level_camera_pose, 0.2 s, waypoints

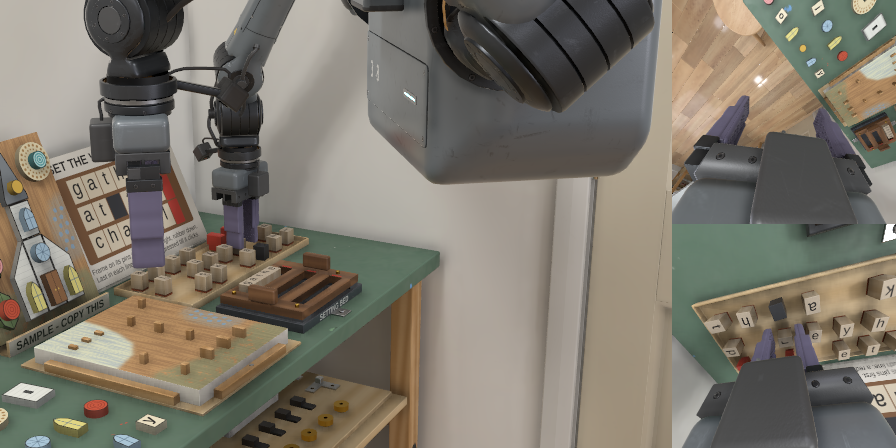R -154 551 1648, 0 100 0, -50 0 -87, 30. L -180 319 956, 0 100 0, -19 0 98, 94. Base. Camera 587, 0 31 95, 100 0 0
R461638662500600500450500413030 L455580489500600500481500598094 B500500500

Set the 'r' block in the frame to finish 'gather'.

R461638662500600500450500413000
